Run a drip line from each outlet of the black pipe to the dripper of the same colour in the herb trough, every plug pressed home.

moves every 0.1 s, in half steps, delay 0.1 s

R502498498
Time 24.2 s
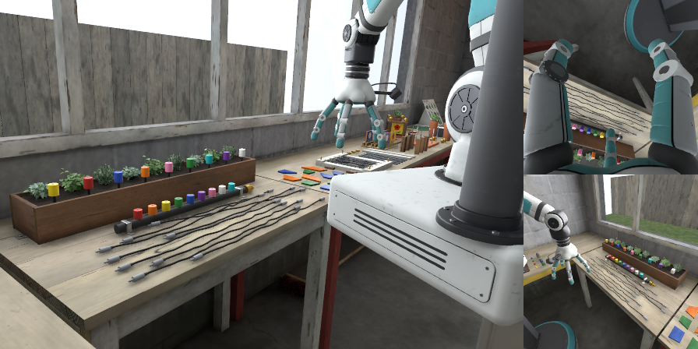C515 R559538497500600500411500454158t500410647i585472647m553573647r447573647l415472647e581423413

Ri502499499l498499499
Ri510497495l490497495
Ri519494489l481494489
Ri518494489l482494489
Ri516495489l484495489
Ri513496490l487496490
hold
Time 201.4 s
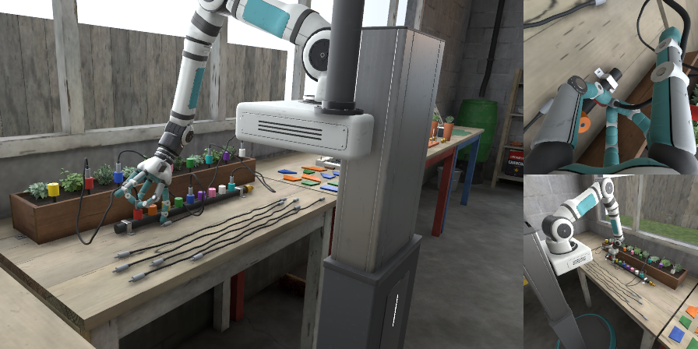C515 R415597512461580453420497560009t500487633i598468641m507510632r494511632l411471645e471452523

hold
hold
hold
hold
R502502498510500490500
R502498498522500480500t500508494i504499497m496495496r502494495l494498497
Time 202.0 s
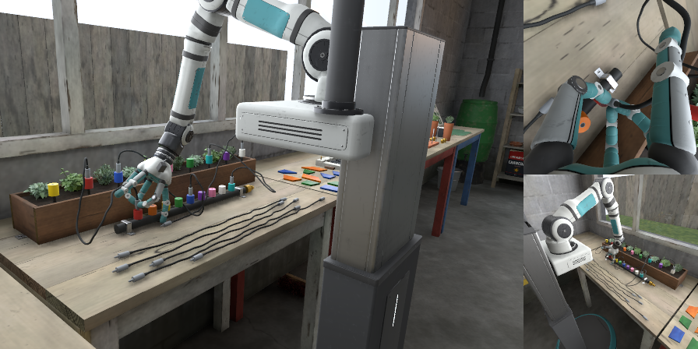C515 R415597512461580453420497560009t500487633i598468641m507510632r494511632l411471645e471452523

R502494498527500476500t500501497i511497492m499499498r499498498l487496492
R502490498526502478500t500497499i510497492m502502500r497502500l482494489
R502486498526502478500t500496500m503502501r497504501
R502484498528500479500m503502500l489497492
R500486498526500478500m502501500l493498494
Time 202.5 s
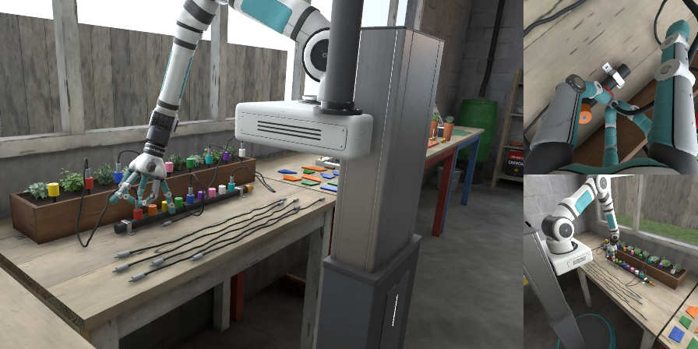C515 R416596512478594472421499561013t500485632i604466637m508512632r492511632l394466635e470445512

R500488498524502480500m500501500
R500488498524502480500i505498496
R502488498526500478500i504499497m499500500
R502490500521500484500i504499497
Ri504499497
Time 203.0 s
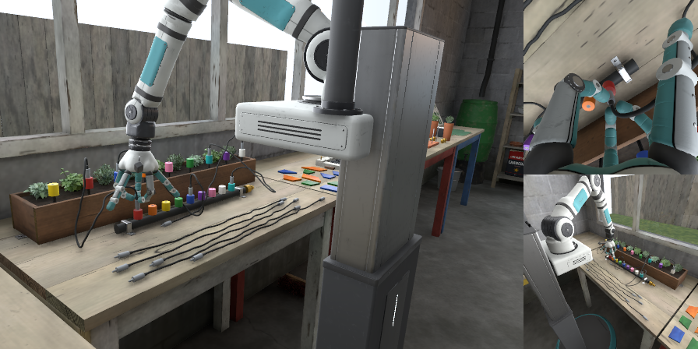C515 R416593512497600495420500561017t500484633i607465635m510514633r490513633l388464630e468442502

Ri504499496r500499500
Ri504499496
Ri504499496
hold
hold
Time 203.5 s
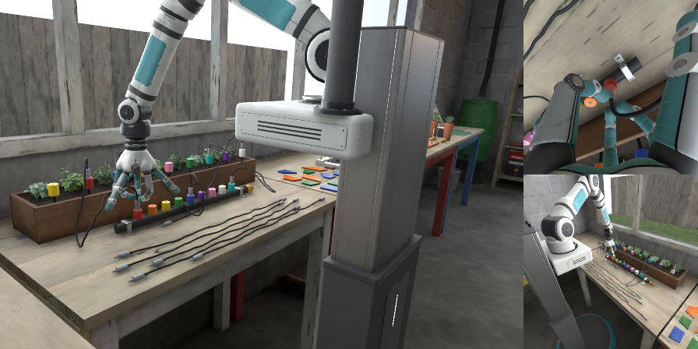C515 R416592513500600500421500561017t500484633i611464630m509513632r490513633l388464630e468442500

R504498501
Rt500503500m499498500r502498500
R502498500t500505500m497496500r504496500
R500500498t500505500
Rt500505500m497496500r503496500
Rt500505500m497496500r503495500
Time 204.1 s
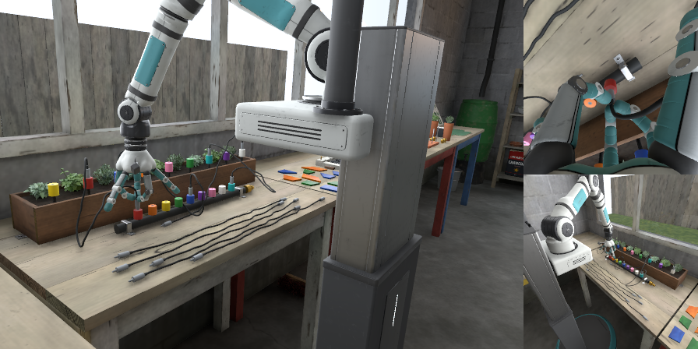C515 R416593512500600500421500561008t500488633i613464629m507510633r493510633l388464630e468443500

R504498503t500501500m497496500r501499500
R504502503t500507495i498500502m496495496r504495495l501500501
R506508501t500515488i495501504m492489489r509488489l504501503
R506514501t500521481i494502505m488484482r512484482l506502505
R508520499t500521481i494502505r513483482l506502505
